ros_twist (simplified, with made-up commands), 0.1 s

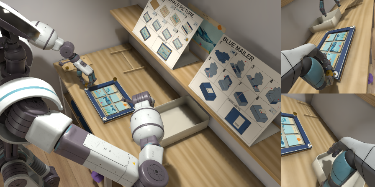R 616 -52 135, 0 1 -100, 82 58 0, 110, tips 22 -7 153, 34 123 155, 9 123 155. L 458 408 76, 0 0 -100, -71 71 0, 16, tips 22 -40 153, 34 -77 155, 9 -75 154. Base. Camera -26 -972 1342, 40 61 -68, 86 -51 5

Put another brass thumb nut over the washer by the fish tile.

right_twist: {linear: {x: 0.000, y: 0.000, z: 0.000}, angular: {x: 0.00, y: 0.00, z: 0.00}}
right_gripper: {position: 0.110}
right_thumb: {thumb_x: 0.000, thumb_y: 0.000, thumb_z: 0.000}
right_index: {index_x: 0.000, index_y: 0.000, index_z: 0.000}
right_middle: {middle_x: 0.000, middle_y: 0.000, middle_z: 0.000}
left_twist: {linear: {x: -0.015, y: -0.014, z: -0.011}, angular: {x: 0.00, y: 0.00, z: 0.00}}
left_gripper: {position: 0.001}
left_thumb: {thumb_x: 0.000, thumb_y: 0.000, thumb_z: 0.000}
left_index: {index_x: 0.000, index_y: 0.000, index_z: 0.000}
left_middle: {middle_x: 0.000, middle_y: 0.000, middle_z: 0.000}
cmd_vel: {linear: {x: 0.000, y: 0.000}, angular: {z: 0.00}}
